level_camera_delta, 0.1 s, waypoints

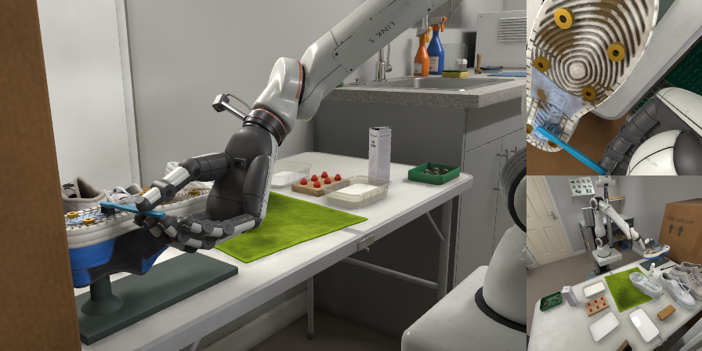R -148 202 624, -72 0 -70, 4 100 -4, 0, tips 21 54 176, 30 74 178, 6 75 178, -17 73 173, -39 74 155. Base. Camera 1072, -1 24 97, 100 3 0

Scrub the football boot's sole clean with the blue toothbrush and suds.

R481487518489500490500t502542480i497471486m500493497r501491496l500501500 B500500500
